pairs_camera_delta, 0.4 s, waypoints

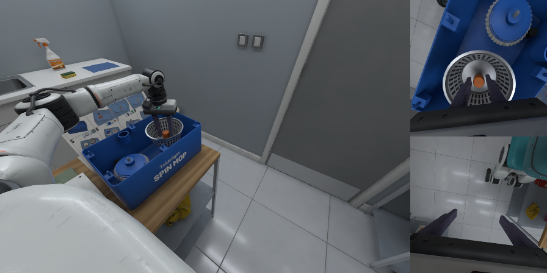R 378 230 110, 0 77 64, -83 -36 43, 128. L -184 -13 700, 0 76 65, -100 -2 3, 42. Base. Head 34 40. Camera 568, 0 -76 -65

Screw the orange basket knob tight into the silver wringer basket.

L: rotation rx=-0.1 ry=-37.7 rz=-32.4 | base forward=+0 left=+0 turn_left=+0.0
